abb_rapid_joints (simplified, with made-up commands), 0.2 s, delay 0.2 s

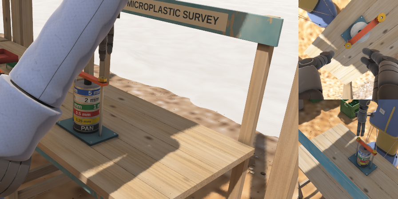R joints 146 11 -115 97 -71 52 131, 659 57 351, 0 0 -100, 75 66 0, 80, tips 0 -52 177, 15 50 178, -15 50 179. Torso joints 467. Base. Camera -196 -837 652, 74 58 -36, 64 -76 9
MoveAbsJ [146.3,11.1,-115.3,97.3,-71.4,52.4,131.2], v10, fine, tool0;
g_MoveTo 79.5;
Set_thumb [0.0,-51.7,176.8];
Set_index [15.2,50.4,178.2];
Set_middle [-15.2,50.3,178.6];
Set_torso [467.1];
Set_base [0.0,0.0,0.0];

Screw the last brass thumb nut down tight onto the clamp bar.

Stop;
